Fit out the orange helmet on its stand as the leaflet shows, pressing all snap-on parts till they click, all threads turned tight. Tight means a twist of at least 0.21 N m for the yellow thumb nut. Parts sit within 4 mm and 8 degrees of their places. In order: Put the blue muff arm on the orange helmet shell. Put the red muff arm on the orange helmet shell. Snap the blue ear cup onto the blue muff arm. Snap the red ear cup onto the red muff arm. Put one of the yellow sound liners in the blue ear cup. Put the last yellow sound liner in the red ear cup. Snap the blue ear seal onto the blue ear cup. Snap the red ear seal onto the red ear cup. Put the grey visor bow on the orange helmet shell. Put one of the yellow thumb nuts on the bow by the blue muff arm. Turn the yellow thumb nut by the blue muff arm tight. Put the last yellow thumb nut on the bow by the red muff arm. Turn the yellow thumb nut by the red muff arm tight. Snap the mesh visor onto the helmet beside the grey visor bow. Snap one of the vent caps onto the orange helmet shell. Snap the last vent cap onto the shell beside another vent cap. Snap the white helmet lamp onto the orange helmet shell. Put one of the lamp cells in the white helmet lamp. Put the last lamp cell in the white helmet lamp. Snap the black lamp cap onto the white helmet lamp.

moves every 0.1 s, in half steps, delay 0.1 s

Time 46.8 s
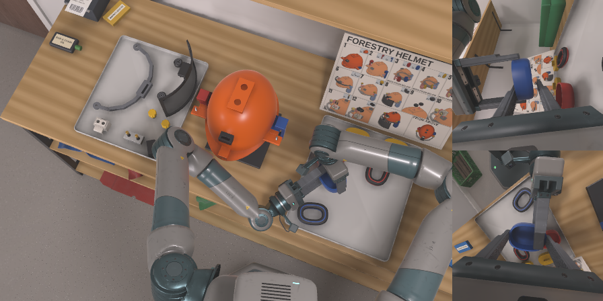C571 R559883354519598493454516587095e624813325 L562885363582488556520598492050e443857369

L504498500
hold
L501498498500500500482
hold
hold
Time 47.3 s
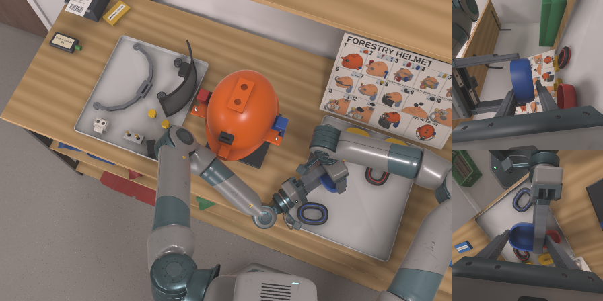C571 R559883354519598492454516587095e624813325 L563884364582488556520598492036e444857369

hold
L499502497500500500494
hold
hold
R499498497500500500500
hold
hold
hold
R499498497
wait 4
R501496498500500500515
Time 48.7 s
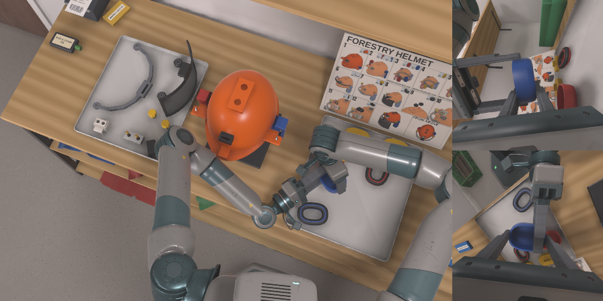C571 R559884354520598492454516587095e624813326 L563884364582488556520598492036e444857369

hold
hold
hold
R497488498
R493466501502500501500e497474501
R487444502e489442503
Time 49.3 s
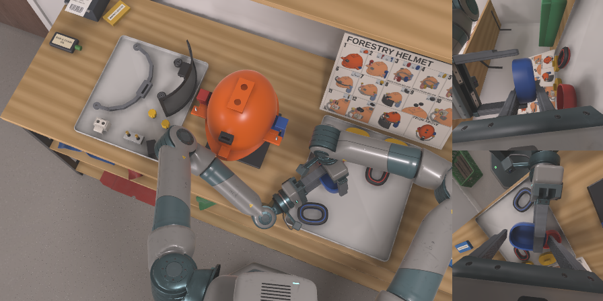C571 R559883354520598492454516587110e623812326 L563885364582488556520598492036e444857369

R486434504e487430502
R487430511500494504500e491438500 L480502503490496494500
R490432522500482509500 L446512511470488483500
R498452540499464518500 L410526518448476466500
R511486566501446526500 L383538521430466449500e419582445
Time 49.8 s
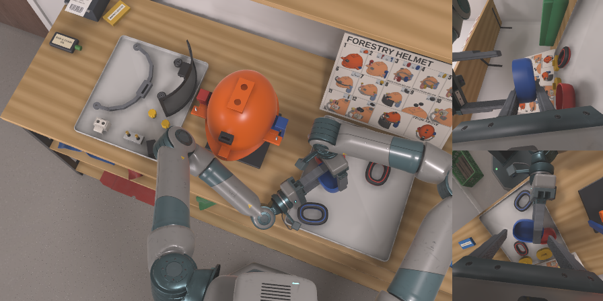C571 R557870356517598493449514585110e623801325 L559886365580489559525596484036e439861367

R521532581502436529500 L369548525422460435500e417592432
R528578585504436525500 L363560526420456427500e419592424
R529608578505444519500 L361568530420456422500e418582422
R524626567507456513500 L360570536421456421500e414564424
R519622552508468507500 L364554550425456421500e412538436
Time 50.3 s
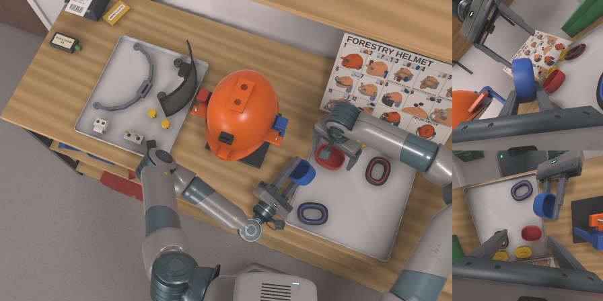C571 R560880371502600497419503559110e628814323 L534896370557496582569557455036e422877353

R514608540505482503500 L371532570431458422500e413508455
R509580528 L399510585445466435500e427482479
R506548515 L436496593463476456500
R503522506 L477490593480486475500
L507490589
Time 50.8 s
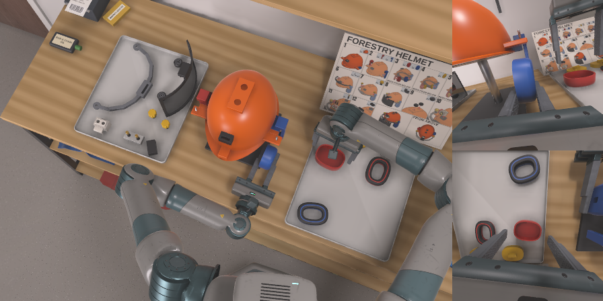C571 R562898378500600499413500550110e627823323 L513902384538509592592503462036e409875348

L525492585
L532494582e524474530
L529496567
L519496543
hold
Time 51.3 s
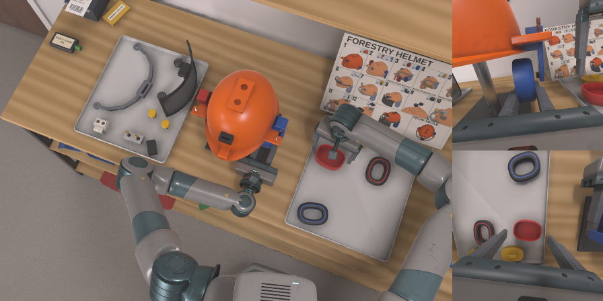C571 R563898379500600500413500550110e627823323 L517901401536510593593500464036e413871353

hold
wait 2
L500498500502500501490
L500494500502500504500
L500490500503500506500
L504490498
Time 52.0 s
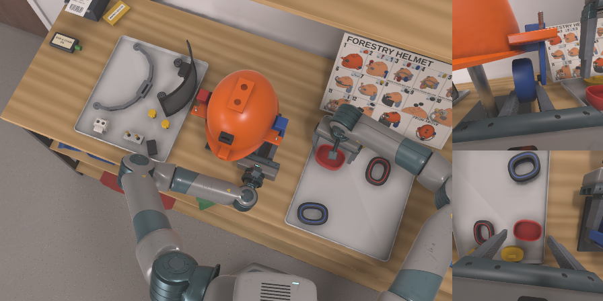C571 R562898379500600500414500550110e627823323 L518901402536510593593501464036e413871353

L507492495
L511496493501500503500
L514498492
L514498492
L514498492
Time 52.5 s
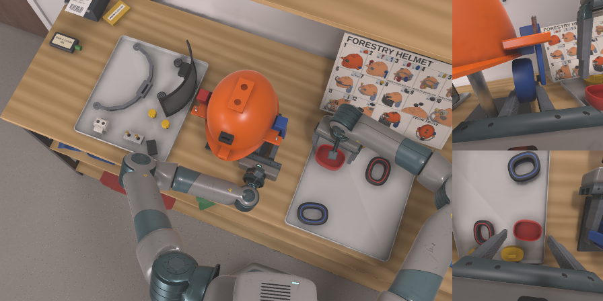C571 R562898379500600500414500550110e627823323 L519900402536510593593503464035e415871354

L514498492498500496500
L514496492496500491500
L514496492495500488500
L516496493496500486500
L517496491495500488500
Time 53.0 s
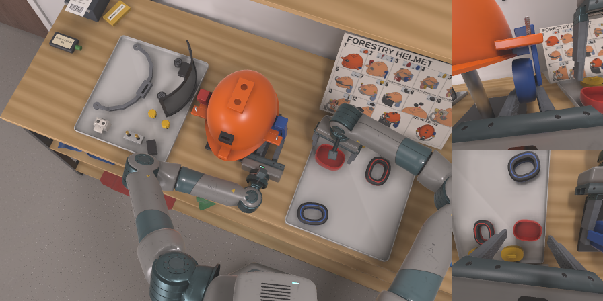C571 R562898379500600500414500550110e627823323 L522900401536510593593499464035e417873353

L517496491495500488500
L514494492495500488500
L514490492496500491500
L511488493498500492500
L513486493497500494500
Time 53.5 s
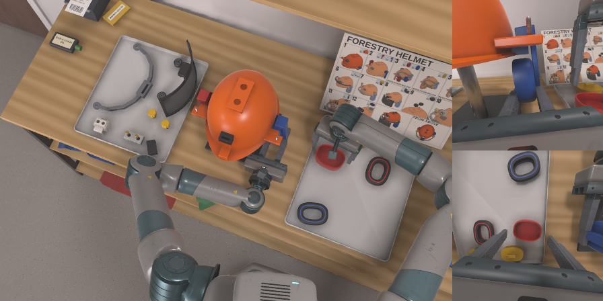C571 R562898379500600500414500550110e627823323 L524899400537510592593490464035e418874353

L513486493498500495500
L514486492498500495500
L514486492498500496500
L515486490498500496500
L517488491
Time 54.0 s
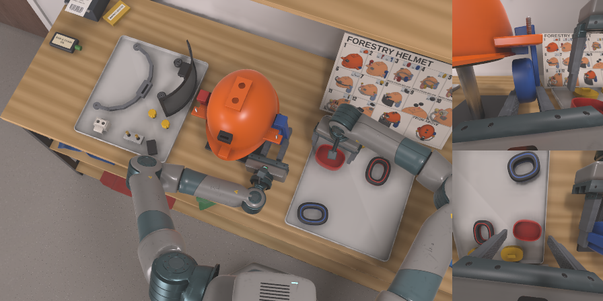C571 R562898379500600500413500550110e627823323 L525897400537510592592485464036e419875353

L519488490
R502498497 L519488490
L520490488
L519490490e517496510
L519490490502500504500
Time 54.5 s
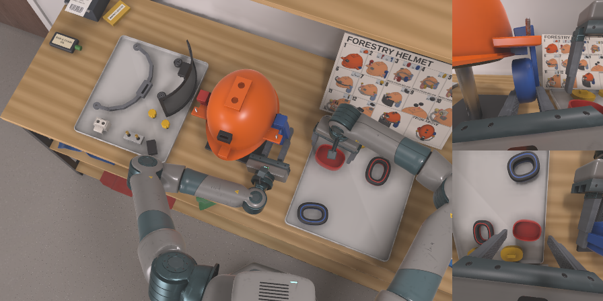C571 R562898379500600500413500550110e627823323 L526897399538510592592482464036e419875353

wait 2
L517492491
hold
R503504495 L514492492
R506532494500498500500 L505494496
R507564495500496500500 L493496501
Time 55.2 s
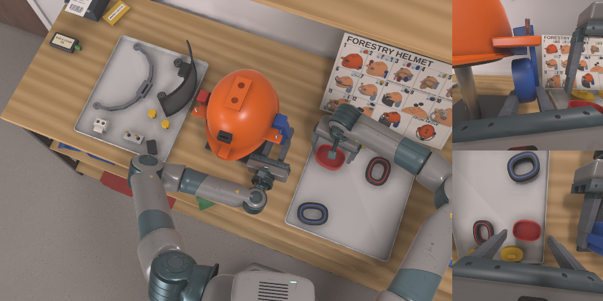C571 R562899379500600500413500550110e627823323 L526897399538510592592482464036e420875353

R507582495 L487500502503500511500
R505580496 L484504505506500515500
R502556497502498501500 L484508505506500517500
R498534496502498501481 L483512506508500518500
L483516506508498518500
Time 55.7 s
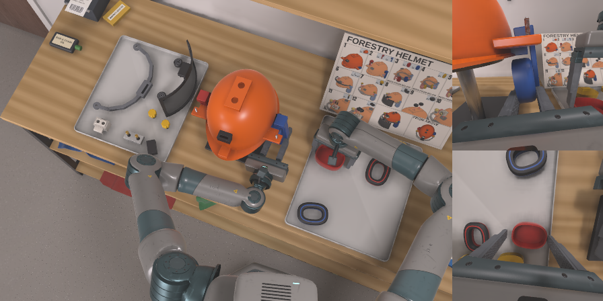C571 R563912378500600500413500549110e626831322 L524897400538510592592490463035e417873354

L483514506508500518512
hold
hold
R499504497500500500494
L498498499
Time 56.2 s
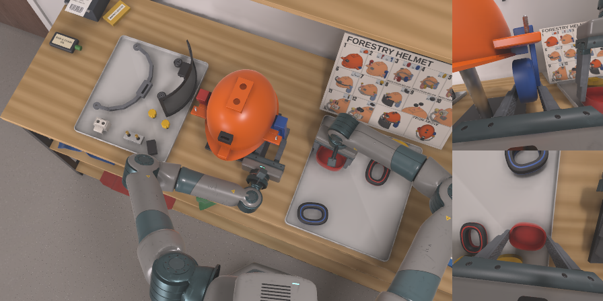C571 R563913378500600500412500548095e626831322 L522900401537510592593500463048e416872353

hold
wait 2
R499480497 L491496479
R497454498500502500500 L484494459e492506493
R488420498504510498500 L476492441e488510489
R476394493507520495500 L472488431e486512485
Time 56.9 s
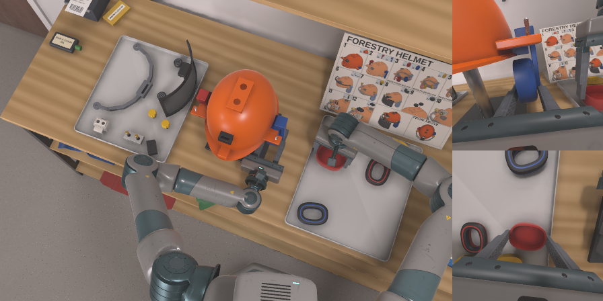C571 R563910378500600500413500549095e626829323 L520900398536510593593500463047e415873353

R453378490515530494500 L471490426498498495500e482518479
R435372489516536495500 L473492422495500481500e478524469
R426384488514532499500 L481494420485502450500e469532457
R432402489511522501500 L494496421476508417503e464540445
R452436491506512501500 L517494420466514393500e468546443
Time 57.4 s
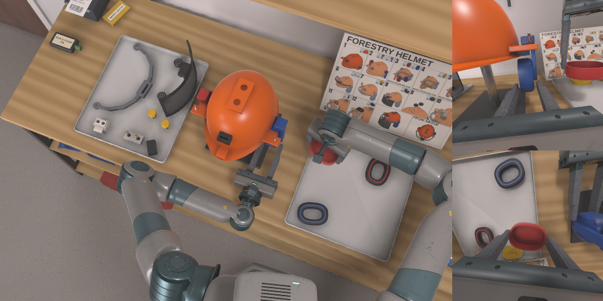C571 R553887377503600509424497564095e622816326 L515898384538509592592486463047e410878346

R475464495 L542488418460522383500e479546447
L570478418451532383500e491538458
L587466418448542385500e500528472
L600452428443548394500e506512490
L602440441442550408500e512502507
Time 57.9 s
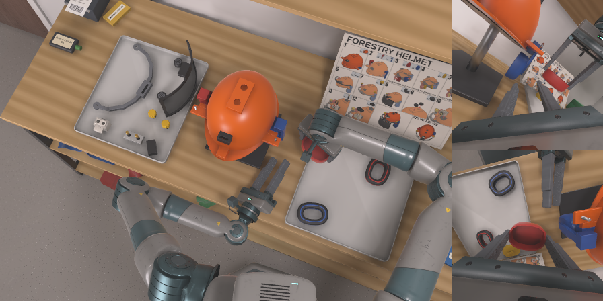C571 R549881376503599510426495567095e620813328 L526895369557498582546418466051e408885338

L596436456448546425500e520494518
L583440471456538443500
L556456481471526465500
hold
L513488493
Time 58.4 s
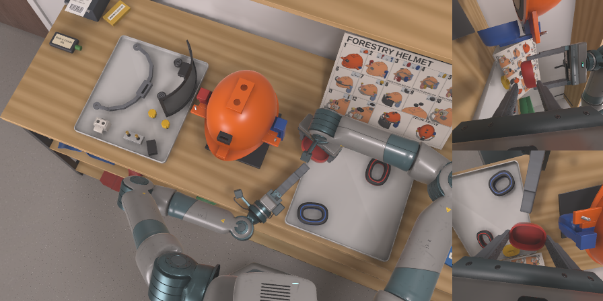C571 R549881376503599510426495567095e620813328 L542885362574491567499401488051e411885341

hold
hold
hold
L501498498500500500500
L504498500
L526496515501500498500
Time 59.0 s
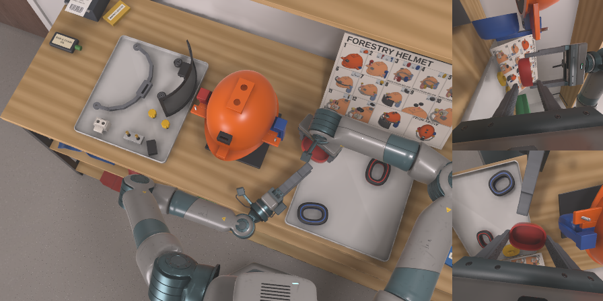C571 R548881376503599511426495567095e620813328 L543884362575491566497401489051e411884341

L550496533503500495500
L571492549
L576490557e570496535
L573488557e568490538
L565488553e560486536
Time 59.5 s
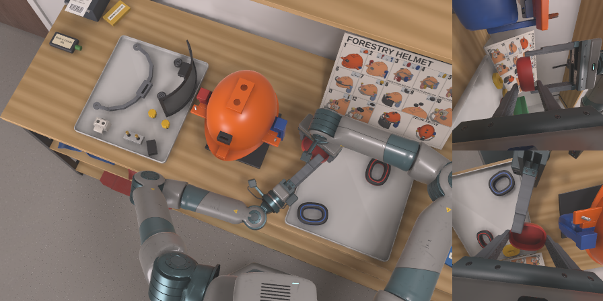C571 R549881376503599510426495567095e620813328 L554883371575488566495401488051e422885346

L546490537
L527494522
hold
L504498500
hold
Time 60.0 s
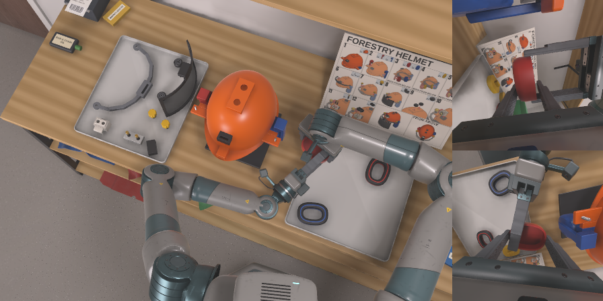C571 R549881376503599511426495567095e620813328 L560882376575488566495401488051e427884349

L501498498500500500481
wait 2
L499498497500500500500
hold
L499498497500500500494
hold
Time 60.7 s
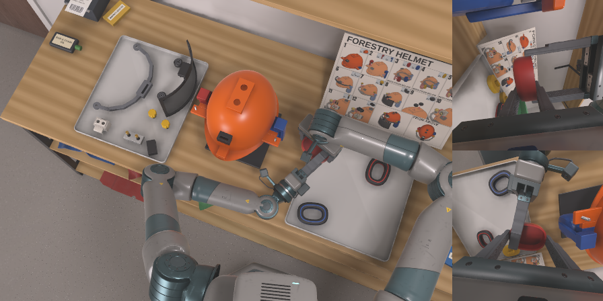C571 R548881376503599511426495567095e620813328 L560882376575489566495401489036e427884349

hold
R501498498500500500515
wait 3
R499494497
R498476495
R498456492
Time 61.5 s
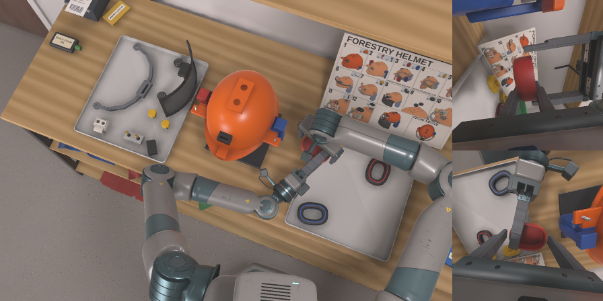C571 R549881376504599510426496567110e620813328 L560882376575489566495401489036e427884349

R498438492
R500430491500498500500 L494500494
R513428498498492499500 L465510485506496506500
R532436509497482498500 L429522471511492513500
R564464529493472496500 L390536459515488522500e415498468
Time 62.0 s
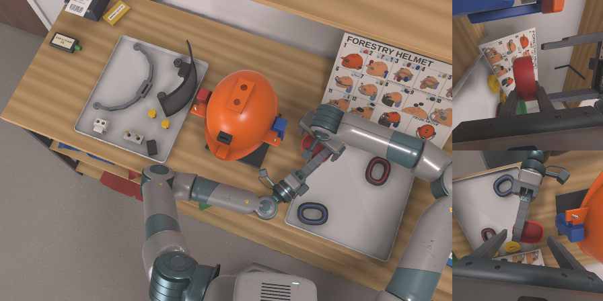C571 R549870376504599510425496566110e621806327 L558883375574489566497401487036e424884347

R590500548492464498490 L365542454520482530500e399494459
R606544560489462499500 L350548452523478536500e392488455
R610580562490462501500 L345548458525476542500
R605606557489468503500 L338550466526474547500
R598620551492472502500 L334550477526474551500e391466450
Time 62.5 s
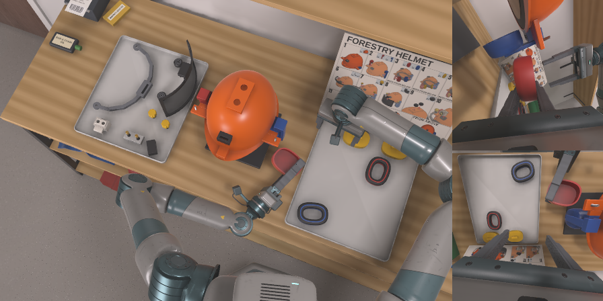C571 R566874386502600504411500546100e627811324 L531892367567496574521405476036e403882338

R590624544494478503500 L331548490528474557500e392452455
R581622539496482502500 L330544505530476561500e395438462
R571608533 L331540522531478563500e398426465
R559590526 L335534540532480566500e402416470
R539560517 L340526559533482567500e410406477
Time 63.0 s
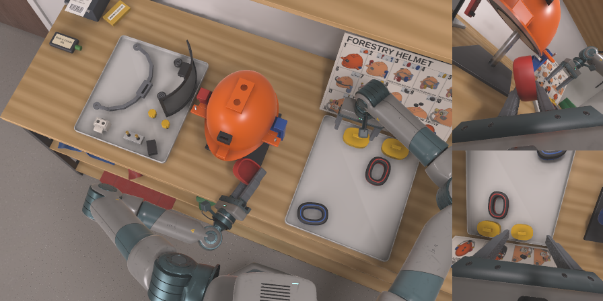C571 R582897395500600499406500534100e628824323 L499901366555505584559426466036e382870330

R521532507 L347516579533486567500
L363504600533490567500
L380492618533492564500
L405482632529492562500
L430478640527492559500
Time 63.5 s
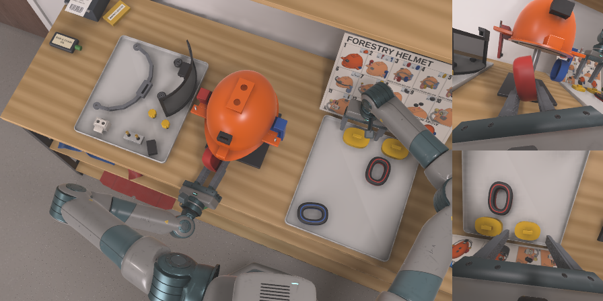C571 R586903396500600500406500534100e628826322 L472904383545508589586468460036e369852326

L464478633522494551500e505462528
L493484622517494539500e521482540
L517488608509496526500
L531492596
L538494588502498505500
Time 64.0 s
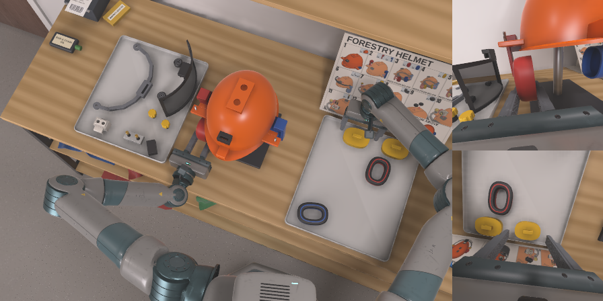C571 R586903397500600500406500534100e628826322 L466901408539510592592499461036e372847333

L538496579
L528496557
hold
hold
hold
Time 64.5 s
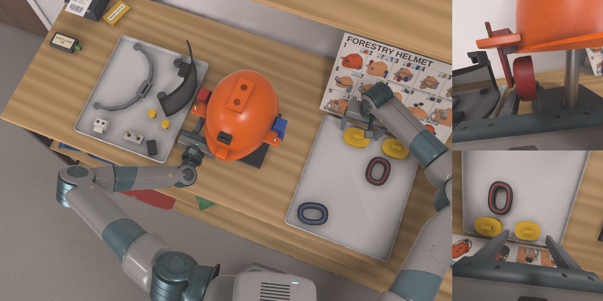C571 R586903397500600500406500534100e628826322 L471901421538510592592500461036e377849338

hold
hold
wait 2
L503498499499500497490
L505496498498502495500
L503496499497502494500
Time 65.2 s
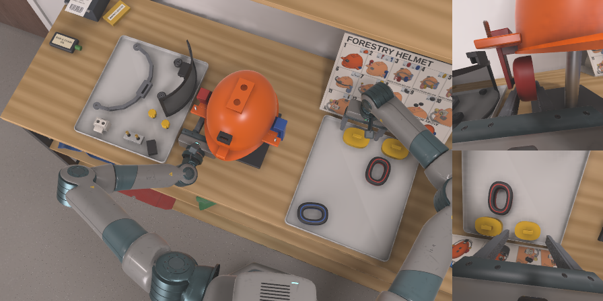C571 R586903396500600500406500534100e628826322 L472901421539510592592499461036e377849338

L497496501
L492496502499500497500
L489496503
L489498503
L489498503
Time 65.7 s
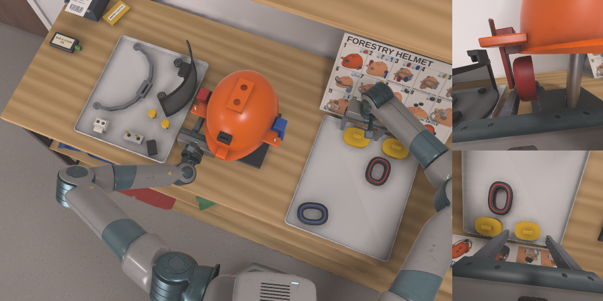C571 R586903396500600500406500534100e628826322 L471901422539509591592496461035e376849337

L489498503501500503500
L486496504503500506500
L486496504506500510500
L485494506507500513500
L485494506507500513500
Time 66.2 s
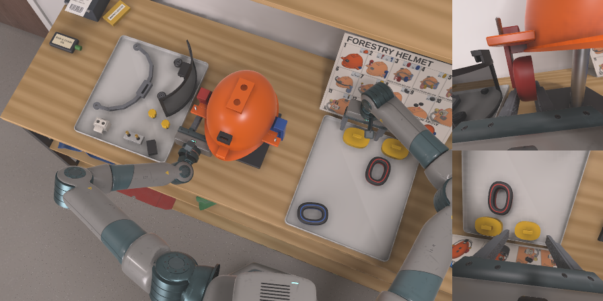C571 R586903396500600500406500534100e628826322 L468901423539509592592500461035e375848336

L485494506507500513500
L485492506505500512500
L485490506504500509500
L485488506503498506500
L485488506502498505500
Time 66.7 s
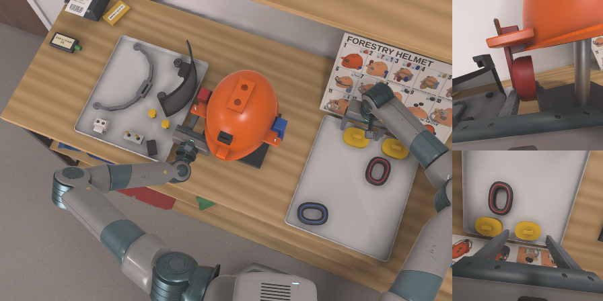C571 R586903396500600500406500534100e628826322 L466900424539509592591510460036e374846336

L485486506502498504500
L484484507502500504500
L484484507502500504500
L483484509502498504500
L482484508e496486502
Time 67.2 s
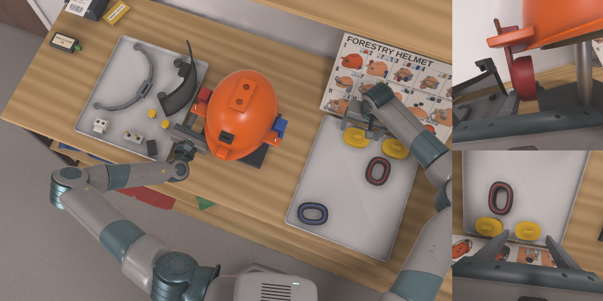C571 R586903396500600500406500534100e628826322 L465899424539509592591515460036e373845335

L481486510
L480486512
L477486512
L477486512499498497500
hold
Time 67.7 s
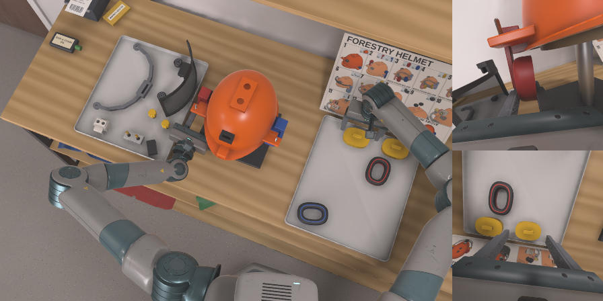C571 R586903396500600500406500534100e628826322 L464898424538509592590517461036e373844335

hold
hold
R497532498 L493490505
R494564499 L504492500
R494584499 L511496497497498489500
R496578500 L514502496494500485500
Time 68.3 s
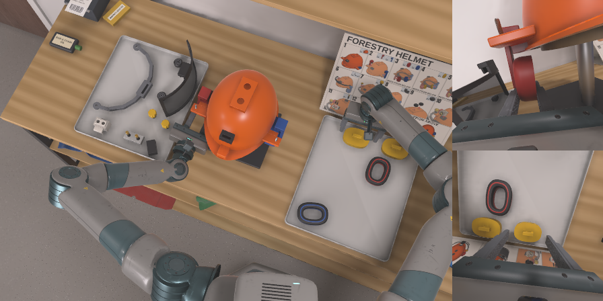C571 R585910397500600500406500534100e626830323 L465898424538509592591516461036e373844336

R499554497 L515506494494500483500
R499532497500500500481 L516510493492500482500
R501514498 L517514491490500481500
L517516491490500481512
L513510493
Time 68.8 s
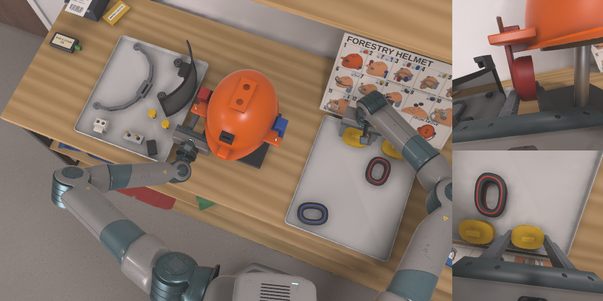C571 R585917397500600500406500534085e625834323 L467900423539509592592503461047e374847336

hold
R502504497500500500494
hold
hold
hold
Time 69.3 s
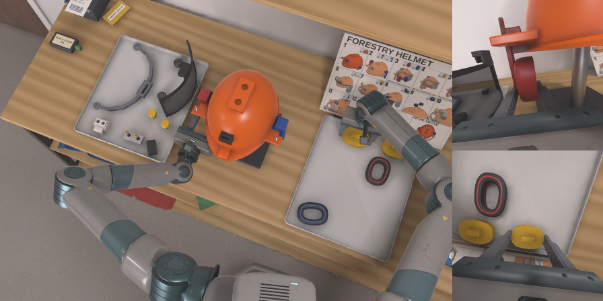C571 R585917397500600500406500534085e625834323 L469901423539509591592499460047e375848337

hold
hold
L503496499
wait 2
R502482497 L494494478
R500458496 L484492459
R488432489504510493500 L476492441
R472414477509520484500 L474490437
R446408461515532474500 L476492441
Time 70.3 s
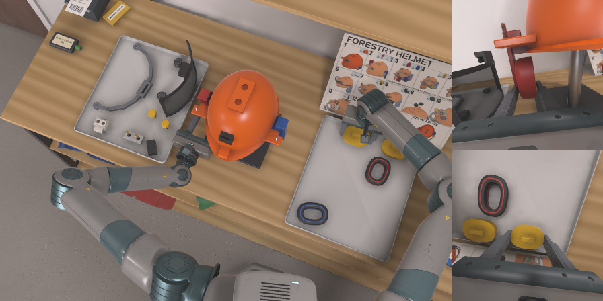C571 R584911396502600501407501536085e626829323 L467900417539509591592500460047e372846333

R427412447519542467500 L480492445501502498500e480484482
R407422433521548466500 L484492447501504498500
R396436428526552466500 L489492443501506498500
R390448422527552469500 L499490428502508497500
R390458422526548474500e407470551 L514488414502512492496
